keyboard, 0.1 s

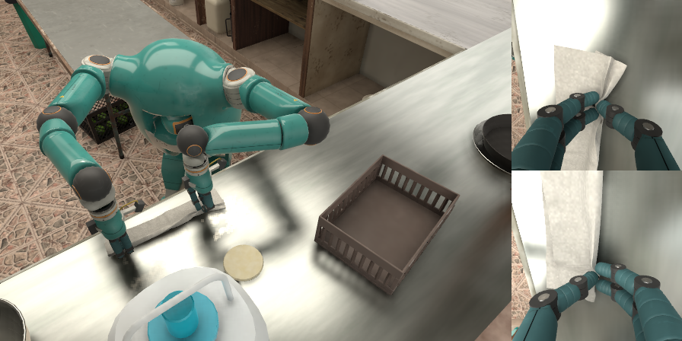R -329 790 509, 0 100 1, 59 1 -81, 0, tips 0 -7 144, 12 6 146, -12 6 146. L -141 788 641, 0 100 1, 60 1 -80, 0, tips 0 8 146, 12 -5 147, -12 -4 148. Camera 816, 0 71 70, 100 0 0

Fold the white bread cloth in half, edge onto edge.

R> a3 r13 w4 q2 L> a3 r13 w5 q2
